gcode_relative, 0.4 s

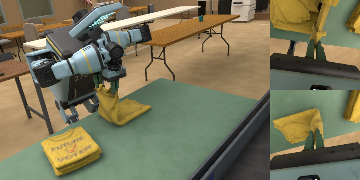R 489 -80 989, -12 -6 -99, 1 -100 6, 7. L 346 -81 988, 10 -5 -99, 0 -100 5, 7. Base. Camera 1358 -672 1453, -70 58 -41, 67 74 -10

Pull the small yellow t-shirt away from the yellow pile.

T1 G91 G1 X0.3 Y31.1 Z-17.4 A-3.3 B-0.2 C0.4 S4.8
T2 G91 G1 X0.4 Y31.9 Z-16.8 A-2.9 B0.0 C-0.4 S4.5
